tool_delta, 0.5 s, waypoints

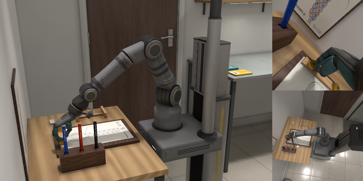R -302 568 1069, -6 100 -2, -94 -6 -33, 2, tips 4 35 101, 13 53 105, 3 45 103. Base. Camera 613, 0 32 95, 100 1 0

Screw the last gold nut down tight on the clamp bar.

R508500490500500499533t509481504i505510500m500517503 B500500500
